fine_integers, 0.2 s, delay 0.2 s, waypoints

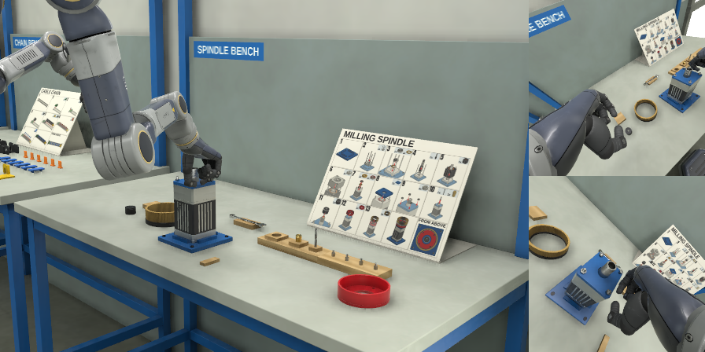R 482 -53 1009, 0 0 -100, 99 15 0, 7, tips 18 31 107, 18 62 108, 7 44 74, -10 40 66, -21 39 59. L 463 352 1152, -8 -33 -94, -97 25 -1, 8, tips 18 -30 106, 18 -64 108, 6 -43 74, -10 -40 66, -21 -39 59. Base. Camera -478 -1222 1382, 70 68 -22, 70 -71 1
48239,-5253,100929,20506,23756,-30,680,1766,3122,10667,1779,6247,10791,652,4358,7402,-962,4041,6578,-2136,3924,5925,46262,35250,115208,17437,-22627,3114,847,1757,-3033,10640,1782,-6410,10820,596,-4348,7403,-987,-3990,6604,-2112,-3905,5934,0,0,0

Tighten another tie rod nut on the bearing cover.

48097,-5393,101729,20696,23650,7,654,1795,3117,10633,1759,6179,10724,568,4341,7455,-964,4042,6579,-2115,3926,5937,46336,35199,115195,17345,-22677,3113,777,1765,-3059,10676,1727,-6421,10813,582,-4395,7395,-1020,-4026,6536,-2117,-3882,5940,2,9,7
